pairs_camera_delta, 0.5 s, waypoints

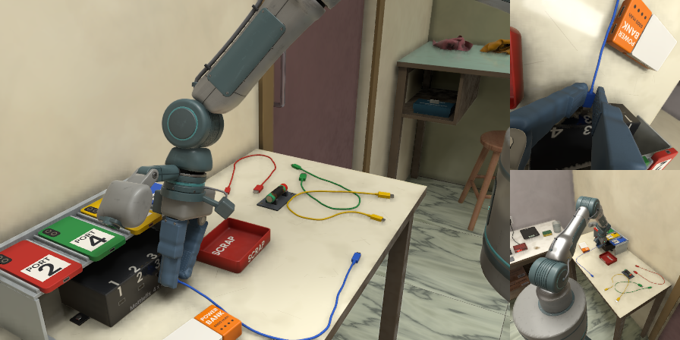R -135 172 800, -17 98 13, -49 4 -87, 14. Camera 526, -1 -91 -41

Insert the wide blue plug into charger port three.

position x=-7 y=-2 z=+3 grip=-6
